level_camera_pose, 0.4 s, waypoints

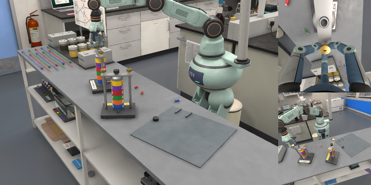R -262 528 1752, 0 100 1, -96 0 28, 22, tips 0 -18 147, 17 10 146, -16 9 146. Base. Camera 783, -1 44 90, 100 2 0
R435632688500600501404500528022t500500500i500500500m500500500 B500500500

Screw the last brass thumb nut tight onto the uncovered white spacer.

R434632688499600500462500593007t500516492i481490489m519489489
